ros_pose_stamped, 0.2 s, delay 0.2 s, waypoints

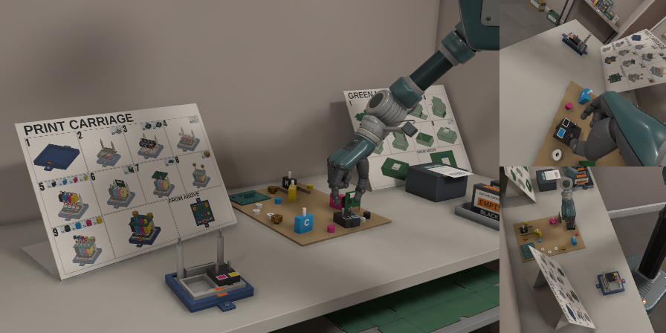R 341 -416 69, 1 0 -100, 62 78 1, 24, tips 15 19 124, 15 74 126, 6 43 74, -10 40 66, -21 39 60. Base. Camera 53 692 445, 42 -87 -26, -90 -44 1
pose: {position: {x: 0.3415, y: -0.4161, z: 0.0692}, orientation: {x: 0.328, y: 0.945, z: 0.002, w: 0.004}}
gripper: {position: 0.0243}
thumb: {thumb_x: 0.0150, thumb_y: 0.0193, thumb_z: 0.1245}
index: {index_x: 0.0149, index_y: 0.0739, index_z: 0.1257}
middle: {middle_x: 0.0061, middle_y: 0.0433, middle_z: 0.0738}
ring: {ring_x: -0.0097, ring_y: 0.0400, ring_z: 0.0661}
little: {little_x: -0.0215, little_y: 0.0391, little_z: 0.0596}
base: {forward: 0.0000, left: 0.0000, turn_left: 0.000}

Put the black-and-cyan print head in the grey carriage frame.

pose: {position: {x: 0.3414, y: -0.4164, z: 0.0620}, orientation: {x: 0.328, y: 0.945, z: 0.000, w: 0.005}}
gripper: {position: 0.0245}
thumb: {thumb_x: 0.0149, thumb_y: 0.0194, thumb_z: 0.1245}
index: {index_x: 0.0147, index_y: 0.0736, index_z: 0.1257}
middle: {middle_x: 0.0059, middle_y: 0.0437, middle_z: 0.0736}
ring: {ring_x: -0.0097, ring_y: 0.0400, ring_z: 0.0662}
little: {little_x: -0.0213, little_y: 0.0391, little_z: 0.0589}
base: {forward: -0.0002, left: -0.0001, turn_left: 0.000}
